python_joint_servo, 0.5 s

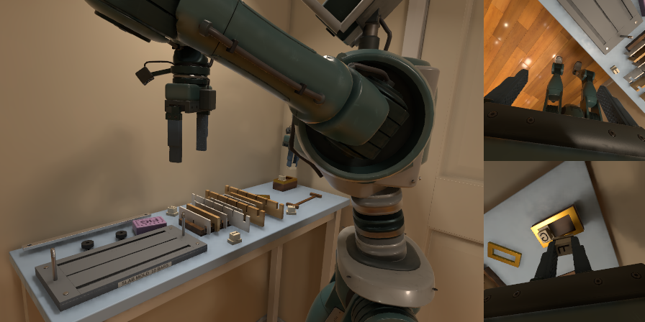R joints 48 111 -81 81 116 -59 7, 218 -685 112, 11 3 -99, -68 -73 -9, 23. L joints 120 43 -98 123 -65 89 -102, 340 137 300, 0 0 -100, 0 -100 0, 110. Torso joints 459. Base. Camera 97 696 414, 24 -95 -21, -97 -25 4
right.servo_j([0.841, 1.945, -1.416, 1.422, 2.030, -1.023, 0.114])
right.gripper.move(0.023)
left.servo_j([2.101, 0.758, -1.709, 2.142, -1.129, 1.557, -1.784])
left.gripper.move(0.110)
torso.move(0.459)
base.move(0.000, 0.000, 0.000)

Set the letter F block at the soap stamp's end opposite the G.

right.servo_j([0.798, 1.930, -1.398, 1.388, 2.062, -0.992, 0.471])
right.gripper.move(0.000)
